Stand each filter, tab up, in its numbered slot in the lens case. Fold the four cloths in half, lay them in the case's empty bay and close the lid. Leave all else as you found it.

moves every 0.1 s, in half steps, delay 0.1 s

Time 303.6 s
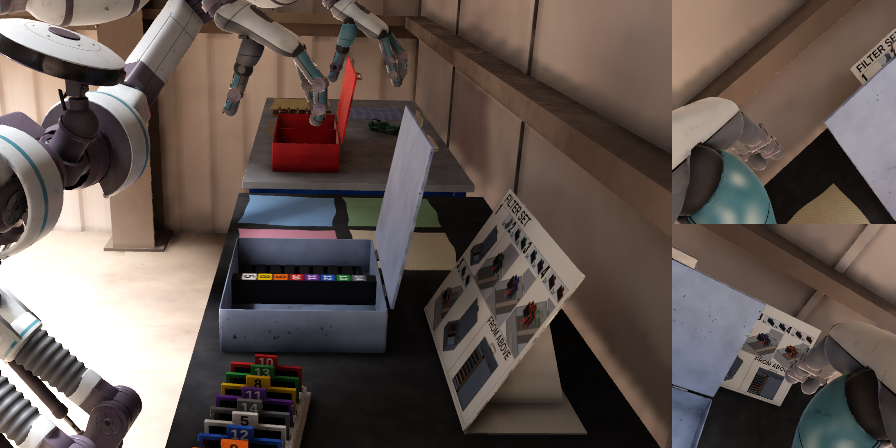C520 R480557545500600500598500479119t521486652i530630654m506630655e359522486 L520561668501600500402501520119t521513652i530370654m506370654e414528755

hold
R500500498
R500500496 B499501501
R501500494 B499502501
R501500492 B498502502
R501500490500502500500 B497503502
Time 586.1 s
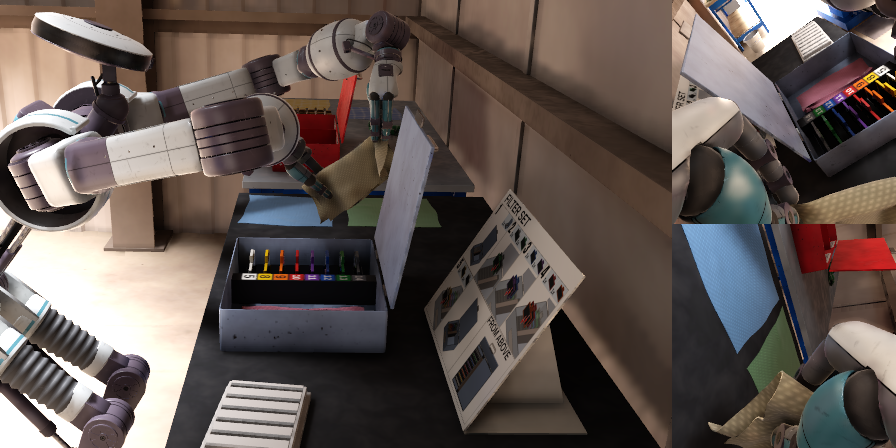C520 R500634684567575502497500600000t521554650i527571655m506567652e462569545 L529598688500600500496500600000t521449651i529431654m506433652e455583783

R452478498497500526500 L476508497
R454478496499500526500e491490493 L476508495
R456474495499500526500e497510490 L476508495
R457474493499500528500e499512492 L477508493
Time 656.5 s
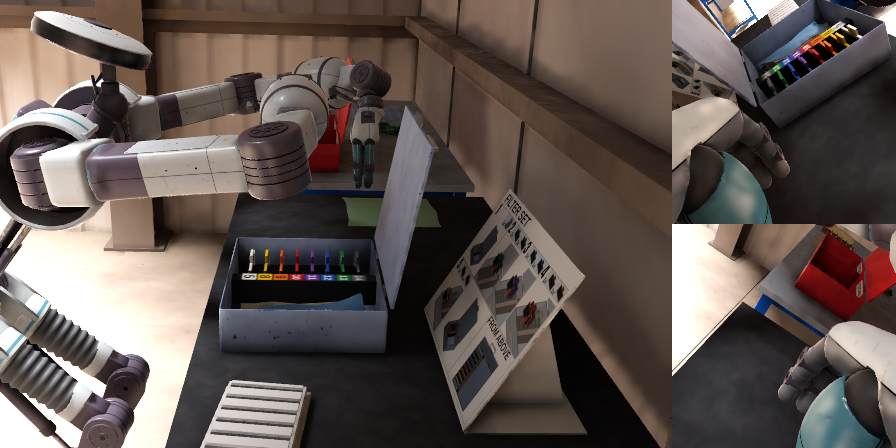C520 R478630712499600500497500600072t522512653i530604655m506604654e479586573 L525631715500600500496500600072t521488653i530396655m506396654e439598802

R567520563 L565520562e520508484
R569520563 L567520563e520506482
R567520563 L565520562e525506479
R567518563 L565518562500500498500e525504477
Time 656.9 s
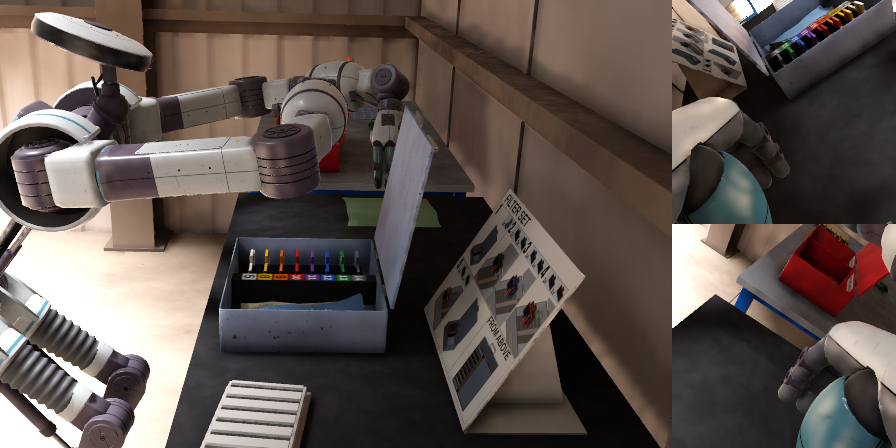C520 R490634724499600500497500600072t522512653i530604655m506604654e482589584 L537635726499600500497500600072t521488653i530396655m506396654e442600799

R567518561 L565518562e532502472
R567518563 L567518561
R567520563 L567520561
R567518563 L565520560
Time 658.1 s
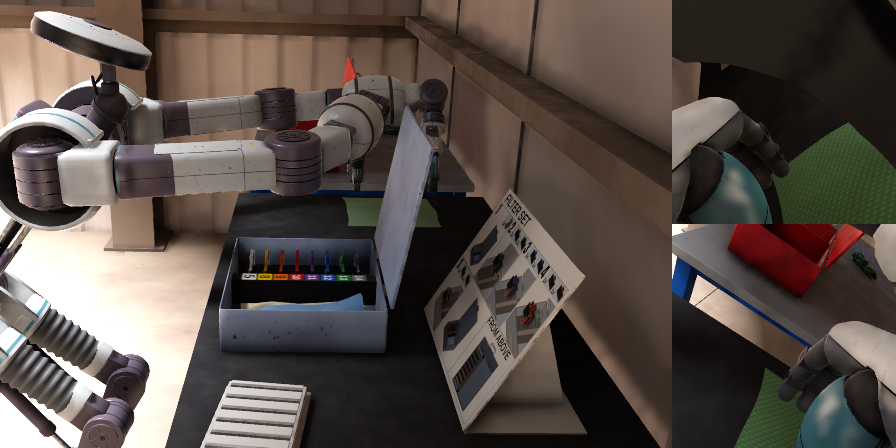C520 R522649754499600500497500600072t522512653i530604655m506604654e483601625 L569650757500600500497500600072t521488653i530396655m506396654e464603772

R513542512 L513542512
R509542509 L509542507
R505538505e500516504 L505536505
R502530502 L502530500
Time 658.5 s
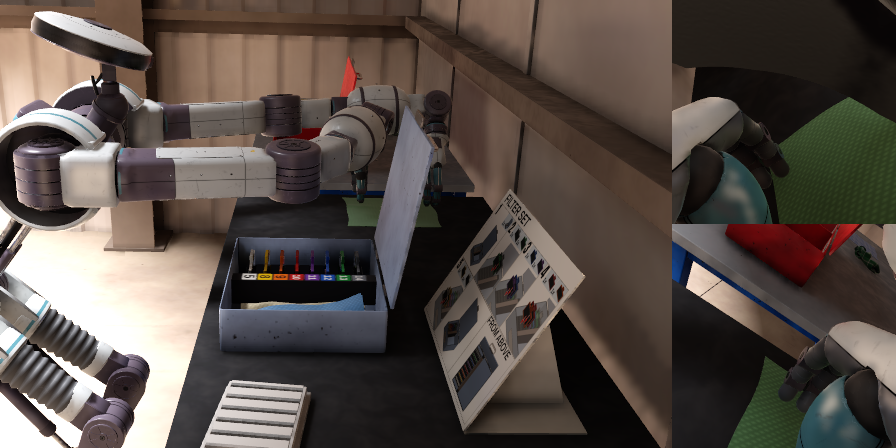C520 R524657756500600500497500600072t522512653i530604655m506604654e483606627 L571657759500600500496500600072t521488653i530396655m506396654e466606768

R500516498 L500518500
hold
hold
hold
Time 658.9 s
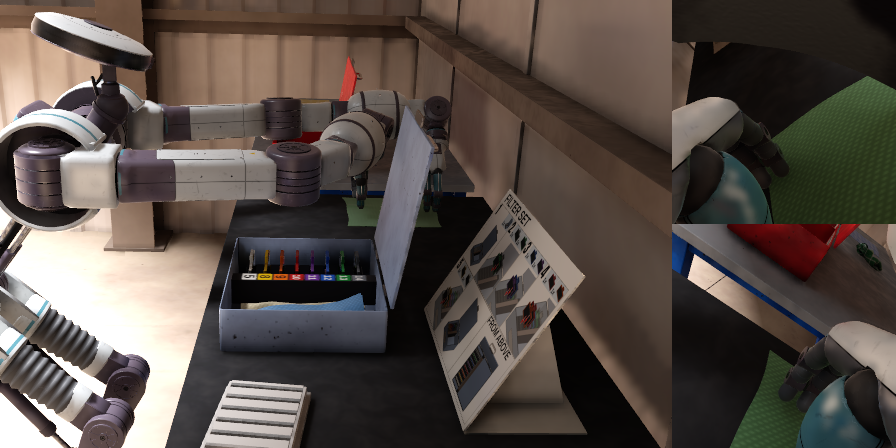C520 R524660756500600500497500600072t522512653i530604655m506604654e483607627 L571660759500600501496499600072t521488653i530396655m506396654e467608768

R500506500 L498506498
R500512500 L498512498
R498516500500498500500 L498514500
R498514500 L498512498e499498506
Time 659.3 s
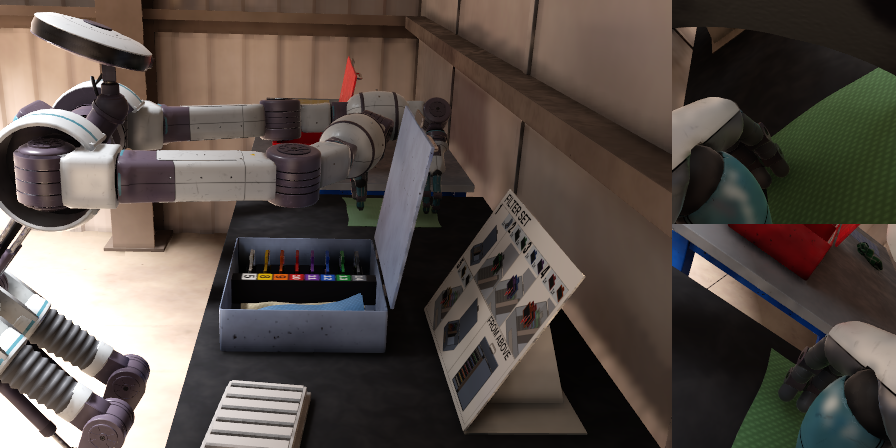C520 R524662756500600500497500600072t522512653i530604655m506604654e483609627 L571662759500600501496499600072t521488653i530396655m506396654e466609769

R498514500 L496512498
R498512500 L496510498
R498508500
hold
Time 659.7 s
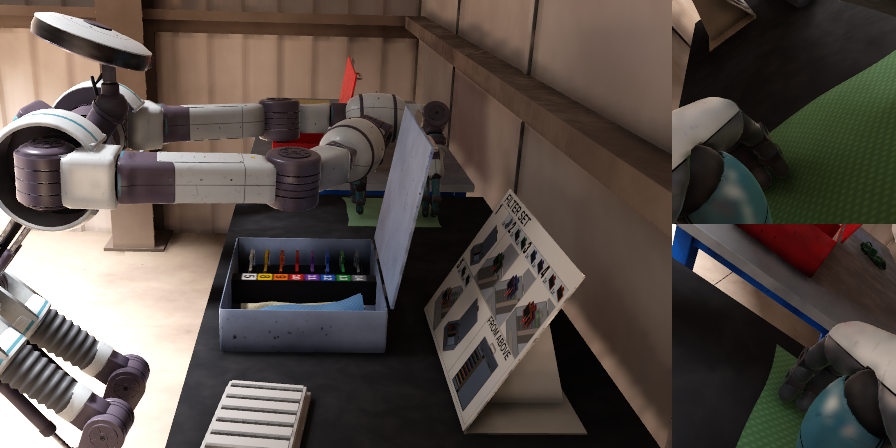C520 R524664756500600500496500600072t522512653i530604655m506604654e483610627 L570664759500600501497499600072t521488653i530396655m506396654e465609770

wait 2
R500502500 L500502500
R500504500 L500504500
R500506500 L500506500
R500506500 L500508500
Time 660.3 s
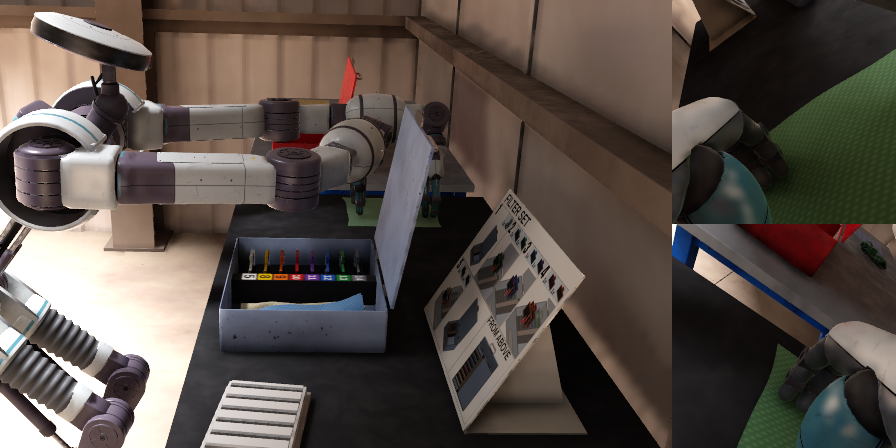C520 R524665756500600501496499600072t522512653i530604655m506604654e483610627 L570665759500600501496499600072t521488653i530396655m506396654e465610770

R500506500 L500508500
R502508500
R502508500 Lm500499501
R502508500 L500508502
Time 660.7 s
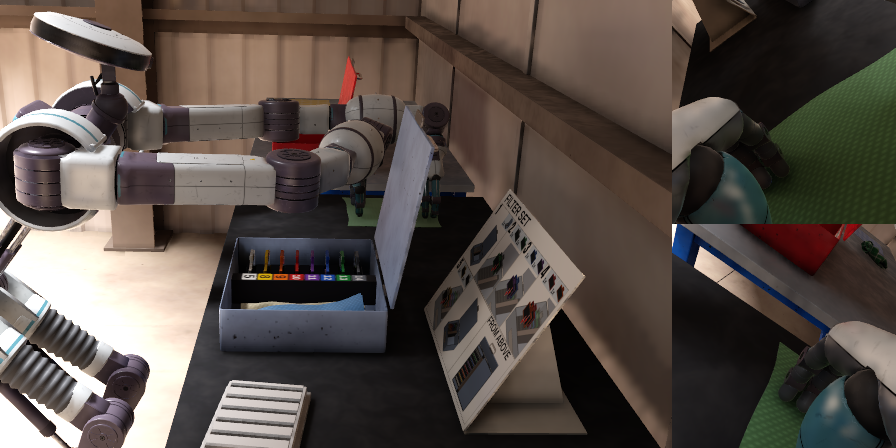C520 R524666756500600501496499600072t522512653i530604655m506604654e483611627 L570665758500600500496500600072t521488653i530396655m506397654e465610770

Lm500498501
R502508500i500501500m500501501
L502510500m500498501
hold
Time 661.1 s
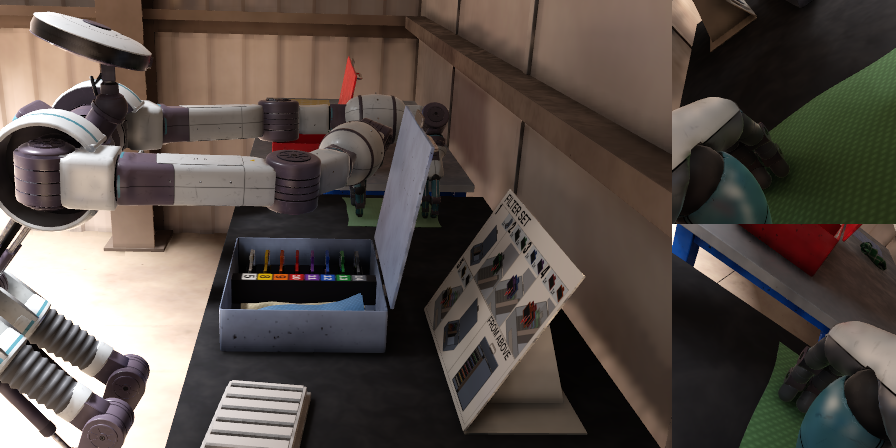C520 R524666756500600501496499600072t522512653i530604655m506603654e483612627 L570665758500600500496500600072t521488653i530396655m506396654e465610770

hold
Rm500502501 Lm500497501
Rt499500501
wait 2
Rt499500500m500503501
L502510502500502502500m499496501
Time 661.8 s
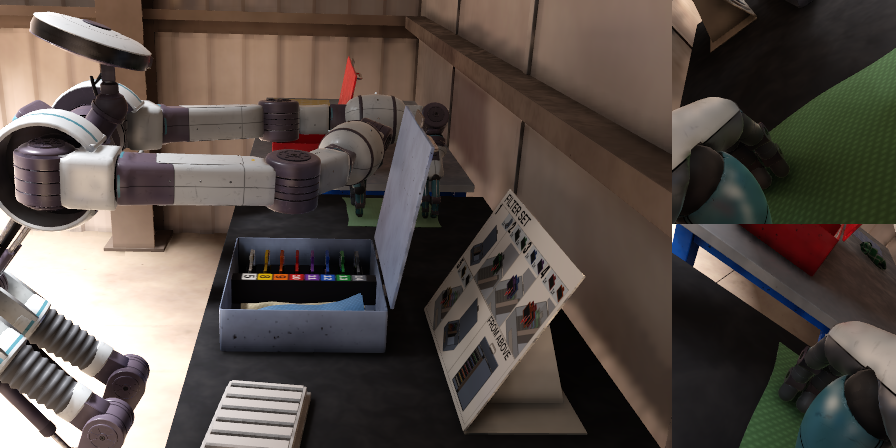C520 R523666756500600501496499600072t521512654i530604655m506603654e483611627 L570665758500600500496500600072t521488653i530396655m506397654e465610770

R502508500500500502500
hold
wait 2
Lm500496501
hold
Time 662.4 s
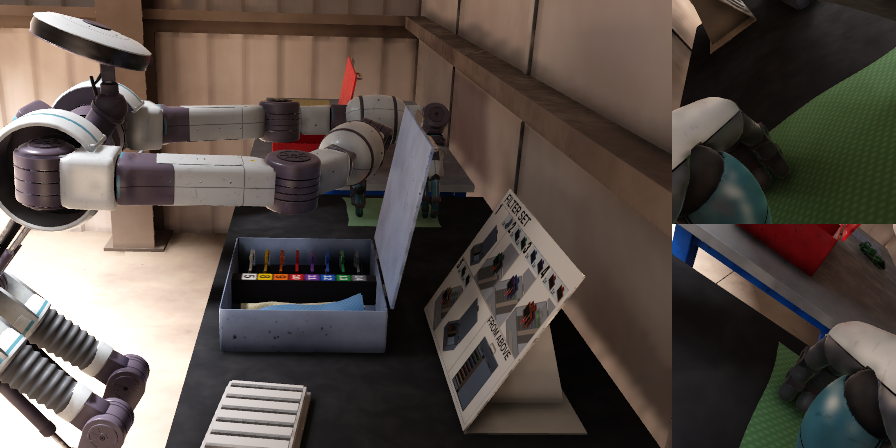C520 R524666756500600501497499600072t521512653i530604655m506604654e483612627 L570665759500600499497501600072t521488653i530396655m506396654e466610769

Rt500500499m500504500
hold
Lt500501501
Lt500500501m500497502
L500510500500500500500
R502508502t500502501m500501501 Lt500501500m500499500
R502510502t500506500i500497500m500499500 Lt500497499i500503500m500501499
Rt500510500i500494500m500498500 L502510500t500493499i500506500m500502499
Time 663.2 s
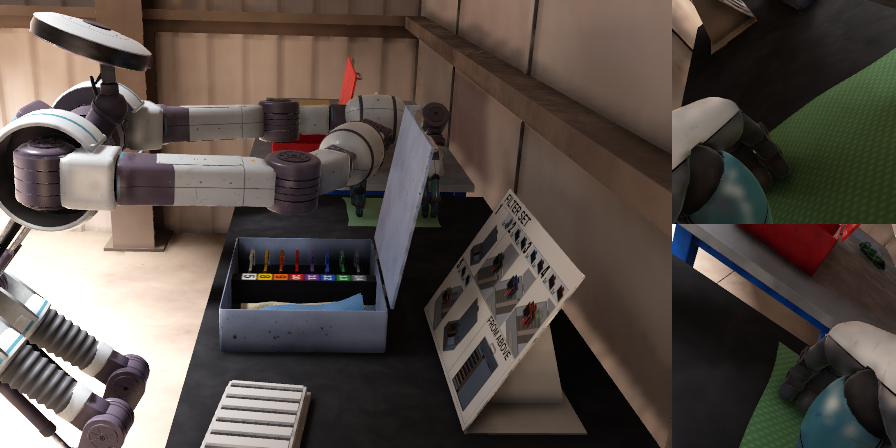C520 R524666756500600501497499600072t521512653i530604655m506604654e483612627 L570665759501600499497501600071t521488654i530396655m506396655e465610770

R502510500t500513500i500493500m500497500 Lt501489500i500507500m500504500
Ri500494500m500496500 Lt501488500i500506500m500505500
R500508500500500500500t501511499i500494499m500495500 L502510500t501489500i500506500m500506500
Rt501511499i500494500m500495500 Lt501490499i500505500m500506500
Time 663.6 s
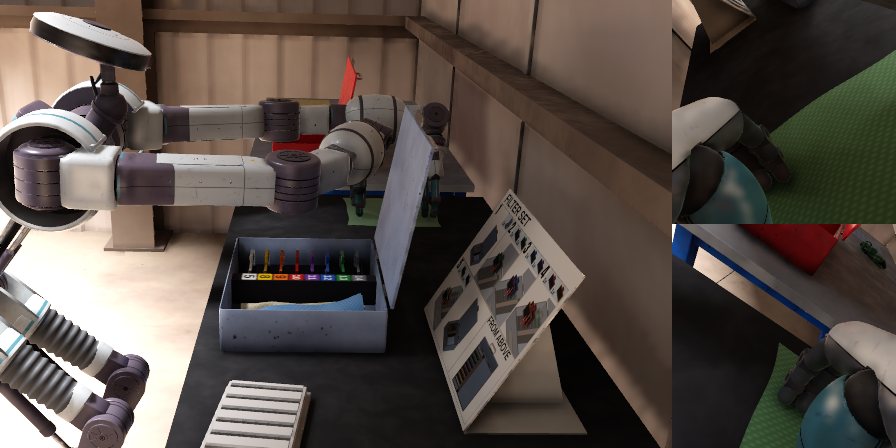C520 R524666756500600501497499600062t521518653i530599655m506601654e483612627 L570665759501600500497500600060t521482653i530404655m506400654e466610769

Rt501510499i500495500m500495500 Lt500490498i500505499m500506499
Rt501509499i500495500m500494500 Lt500489498i500505499m500506499
R502510500t500507499i500495499m500495499 Li500505499m500506499
Rt500506499i500493499m500495499 Lt500494500i500505500
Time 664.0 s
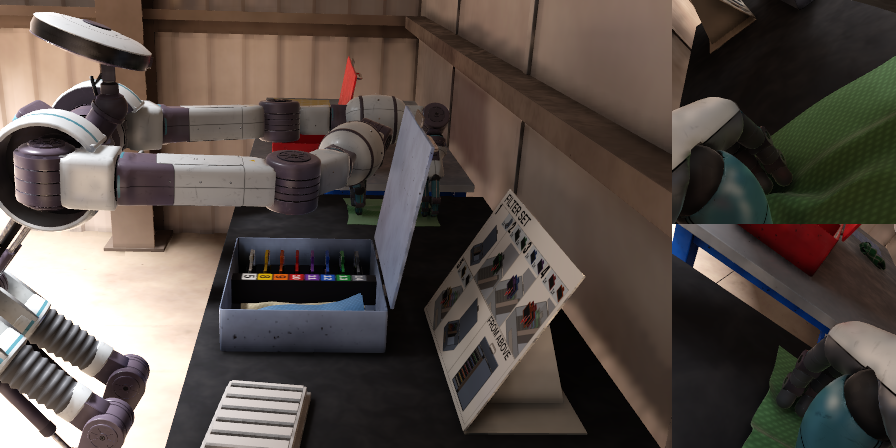C520 R523666756500600502497498600048t522527652i530595655m506596654e483612627 L570665758500600499497501600048t522474652i530408654m506405654e466610769

Rt500505500m500496500 Lt500495500i500506499m500504500
R502508500t500505500i500495500 L500510502t500495500i500506500
Rt500506500i500495500m500497501 Lt500494499i500505499m500504500
Rt500507499i500496500m500497500 Lt501494499i500504500
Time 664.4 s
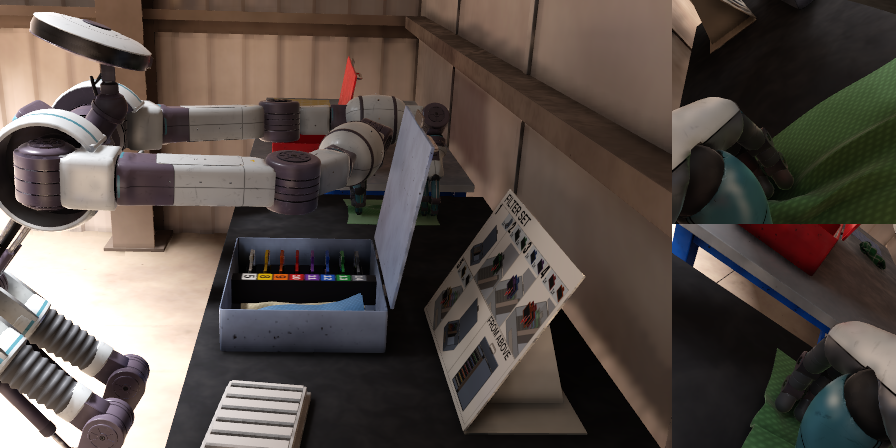C520 R524666756500600501497499600038t522531652i530588654m506591654e483612627 L570665759500600500497500600038t521470652i530413654m506410653e465610770

Rt500508499i500495500m500496500 Lt501494499i500505499m500503500
Rm500495500
Rt500504499i500495499 L502510502t500497500i500505500m500503500
R502510498t500504499i500495499m500496499 Lt500497500
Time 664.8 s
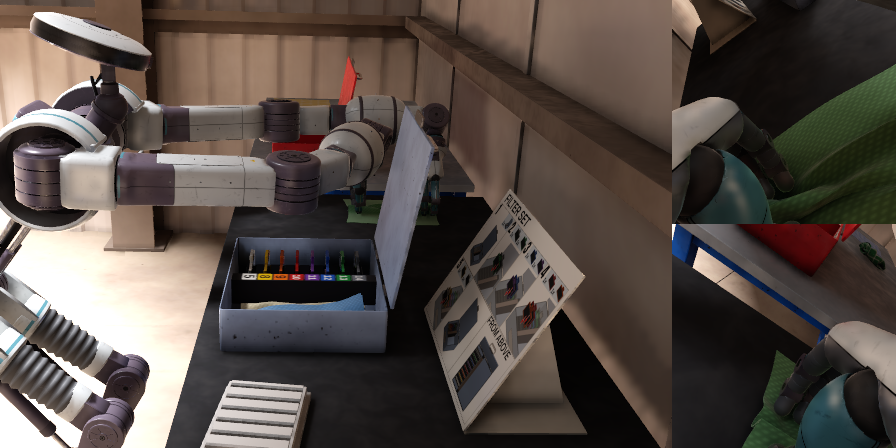C520 R524666756500600502497498600028t522538652i530585654m506587654e483612627 L570665758500600499497501600030t522464651i530416653m506413653e465610770

Ri500494499m500496499 Lt500497500i500504500m500503500
Rt500503500 Lt500497500i500505499m500503500
Lt500497500i500506499m500503500
Rt500502500i500495499m500499500 L502512504t500497500m500503500
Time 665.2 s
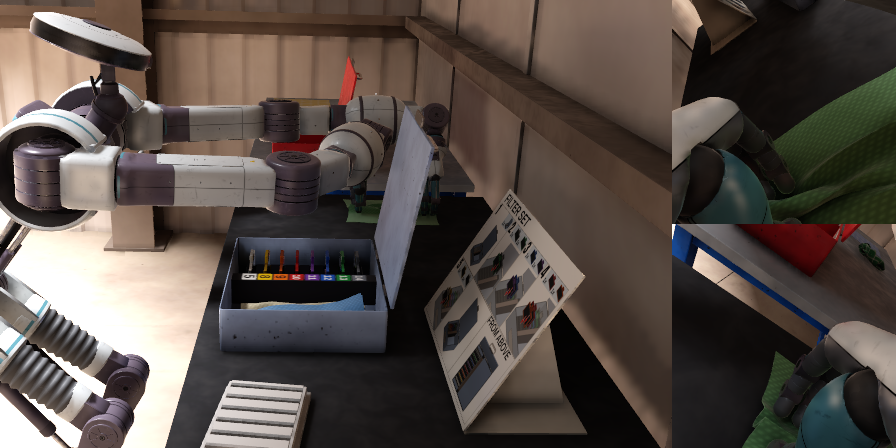C520 R523666756500600502497498600022t522541651i529583654m506583653e483612627 L570665758500600499497501600025t522462651i530417654m506416653e466610769

R502510498t500503499i500494499m500499500 Lt500496499i500506499
Rm500498500 Lm500502500
L502510502t500496499i500506499m500502500
hold
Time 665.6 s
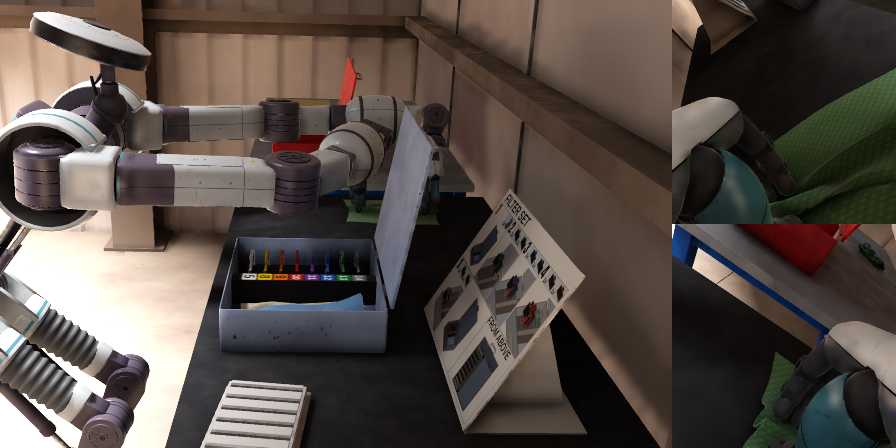C520 R523666756500600502497498600018t522543651i529582654m506581653e483612627 L570665758500600499497501600019t523459651i530420654m506420653e466611769

R502512498i500495499
L502512504m500501500
R502510498 Lt500499500i500505499m500502500
hold
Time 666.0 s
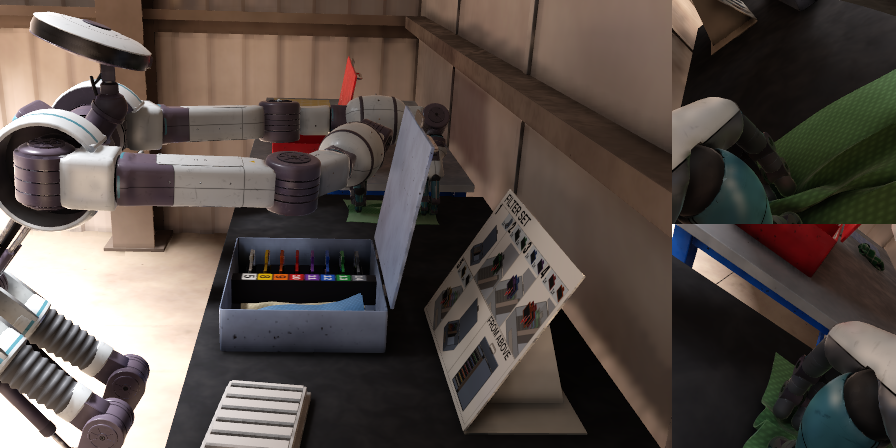C520 R523666756500600502497498600017t522543650i530582654m506580653e483612627 L570665758500600498497502600014t523456651i530421654m506422653e466611769

Lt500498500i499506499
Ri500495499 Lm500501500
hold
Rt500501500 L502512504t499499500i500506499m500501500
Lm500501500
Rm500499500 Lt500499500i500506499m500501500
Rt501505499i500493499m500498500 Lt500495499i500509498m500503499
Rt501506499i500492499m500498500 L501512506t501494498
Rt501506499m500498500 Li500509498m500503500
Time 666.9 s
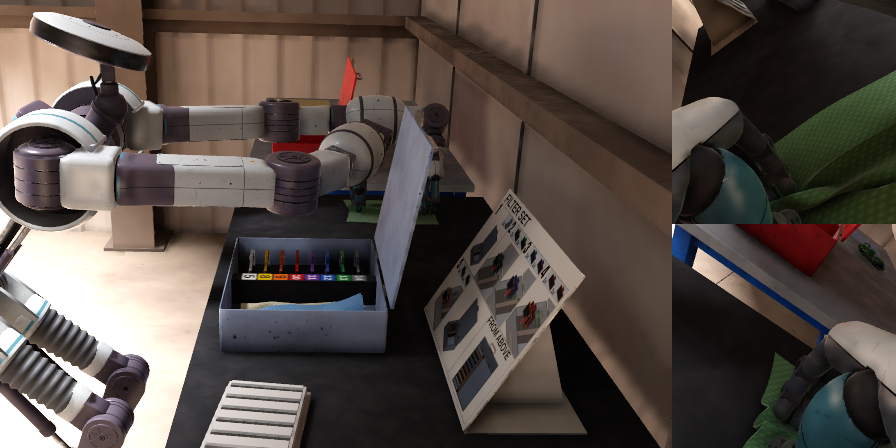C520 R523666756500600502497498600014t522545650i530580654m506579653e483612627 L570665758500600498497502600007t522452650i530424654m506425653e466611769

Rt501505499i500492498m500498500 L501510506t500496499i500508498m500502500
Rt500505499i500493498m500497500
Lm500502499
Rt500504499i500494499 Lt500498500i500506499m500502500
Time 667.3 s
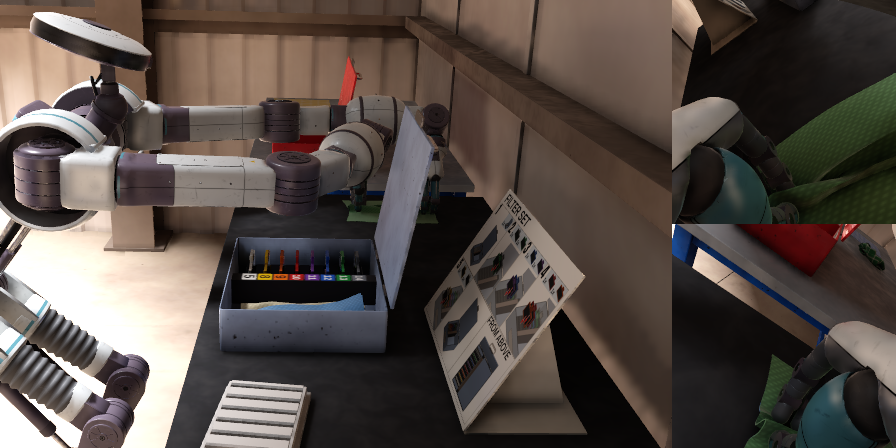C520 R524666756500600502497498600006t522549650i530575653m506576653e483612627 L570665758500600499497501600000t523448649i530428653m506428653e466611769

R502510500t500505499m500498500 L502512504
Ri500494499
Ri500493498m500497499 Lt500500501
Rt501506498 Lt499502501i499503499
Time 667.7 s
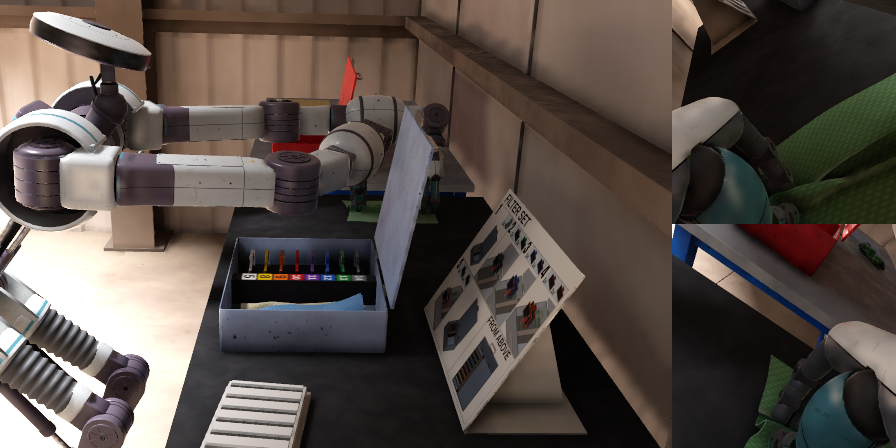C520 R524666756500600502497498600005t522550650i530575653m506575653e483612627 L570665758500600499497501600000t523448650i530429654m506429653e466611769

Ri500493498m500497499 Lt499504502i500502500m500500501
Lt499504501i500501500m500499501
L502512504t500504501
Lt500503501
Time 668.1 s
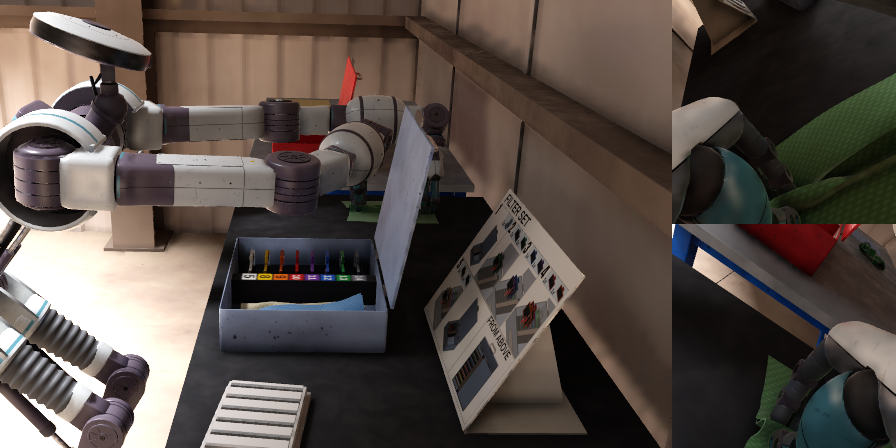C520 R524666756500600502497498600003t522550650i530573653m506573653e483612627 L570665758500600499497501600004t522453652i530429654m506428654e466611769

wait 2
Rt502515495i500488496m500495499 Lt501493498i500506498m500503499
Rt503522491i499483494m500493497 Lt502483494i499513496m500506498
Rt503522491m500493497 Lt503473488i499520492m501509496
R500510500t503522490i499482493m500493497 L501510506m501508496
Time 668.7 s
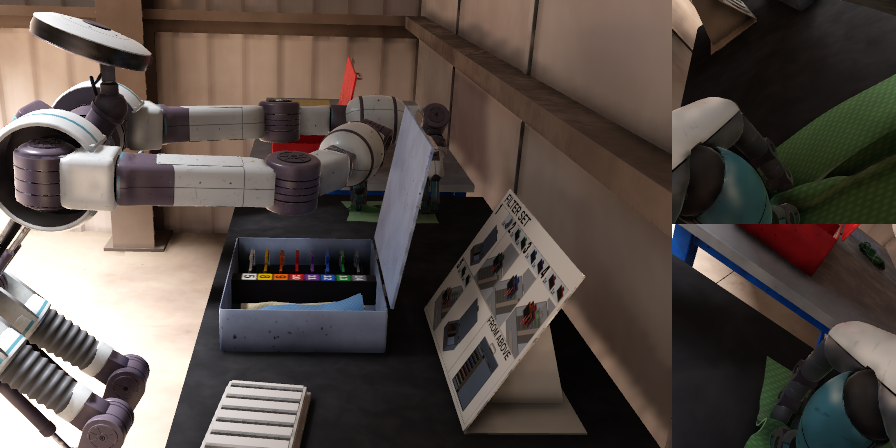C520 R523666756500600502497498600000t522552650i529573653m506571653e483612627 L570665758500600499497501600000t522448651i530430654m506432653e466611769

R502510500 Li499519492
L502510502
Rt504521491i500482493 Lt503476490i500520492m500507498
Rm501493497
